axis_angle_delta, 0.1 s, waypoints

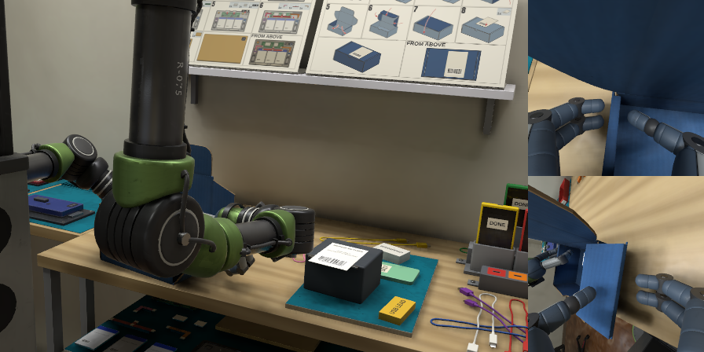R 404 -23 879, 25 69 -68, 26 -72 -64, 48, tips 0 -33 129, 12 32 131, -12 32 131. L 443 221 856, 58 8 -81, 6 -100 -5, 28, tips 0 23 129, 12 -22 130, -12 -22 131. Base. Camera -442 -691 1308, 81 53 -24, 56 -83 5

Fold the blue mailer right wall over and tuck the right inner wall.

right position: 0.0 0.3 -0.5; rotation: 0.92 -0.38 0.08 1.2; gripper: 4.8; thumb: 0.0 -0.1 0.0; index: 0.0 0.0 0.0; middle: 0.0 0.0 0.0
left position: 0.0 0.0 0.0; gripper: 2.7; thumb: 0.0 0.0 0.0; index: 0.0 0.0 0.0; middle: 0.0 0.0 0.0
base: 0.0 0.1 0.0
